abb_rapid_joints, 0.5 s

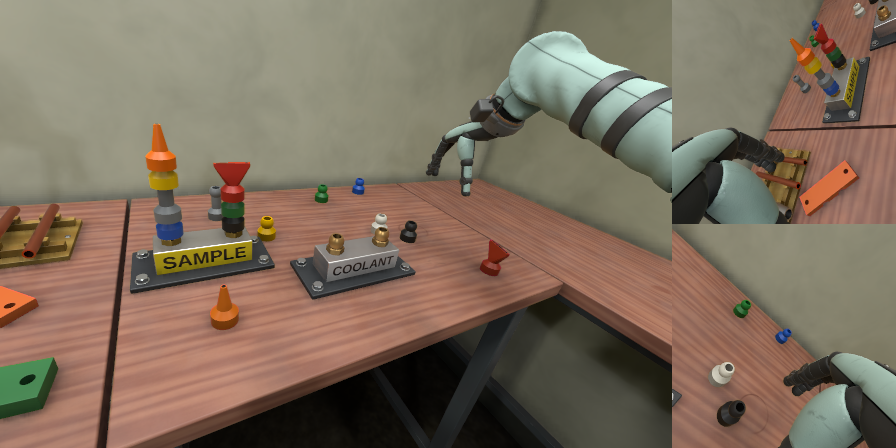R joints 139 70 -99 47 131 -84 30, 744 -387 156, 0 0 -100, 100 0 0, 81, tips 13 -10 103, 18 89 104, 3 90 105. L joints 111 79 -33 88 134 -123 57, 597 282 203, 0 0 -100, -91 42 0, 81, tips 13 10 103, 18 -89 104, 3 -90 105. Torso joints 55. Base. Camera 315 -29 306, 83 -32 -45, -29 -95 13
T_ROB_R: MoveAbsJ [139.0,70.2,-99.4,47.0,130.8,-83.7,29.5], vmax, fine, tool0;
T_ROB_R: g_MoveTo 80.6;
T_ROB_R: Set_thumb [12.6,-10.4,103.3];
T_ROB_R: Set_index [17.8,89.0,104.3];
T_ROB_R: Set_middle [3.4,89.7,105.3];
T_ROB_L: MoveAbsJ [110.8,78.7,-33.1,88.1,134.5,-122.7,56.8], vmax, fine, tool0;
T_ROB_L: g_MoveTo 80.6;
T_ROB_L: Set_thumb [12.7,10.3,103.3];
T_ROB_L: Set_index [17.8,-89.0,104.3];
T_ROB_L: Set_middle [3.4,-89.5,105.2];
Set_torso [54.8];
Set_base [0.0,0.0,0.0];

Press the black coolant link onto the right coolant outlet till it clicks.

T_ROB_R: MoveAbsJ [137.0,69.5,-99.1,47.1,128.8,-80.4,28.6], vmax, fine, tool0;
T_ROB_R: g_MoveTo 65.2;
T_ROB_R: Set_thumb [12.7,1.2,104.5];
T_ROB_R: Set_index [17.8,76.3,105.5];
T_ROB_R: Set_middle [3.4,77.1,105.3];
T_ROB_L: MoveAbsJ [110.9,78.6,-33.2,88.0,134.5,-122.8,56.8], vmax, fine, tool0;
